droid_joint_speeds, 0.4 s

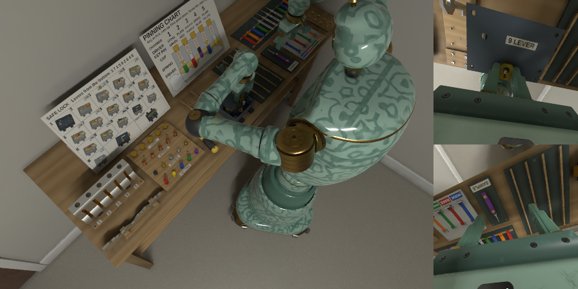R joints 119 69 -117 126 -116 97 -144, 370 -306 1048, 0 0 -100, 17 99 0, 83. L joints 76 16 -83 108 113 -120 -50, 375 15 975, 0 0 -100, -1 -100 0, 24. Torso joints 377. Base. Camera 28 653 1950, 25 -37 -89, -78 -63 4

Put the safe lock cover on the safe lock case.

[0.00, 0.00, 0.00, 0.00, 0.00, 0.00, 0.00, 0.25, -0.23, -0.06, -0.10, 0.00, -0.32, 0.09, -0.01, 1.00, 0.001, 0.000, 0.000, 0.000]
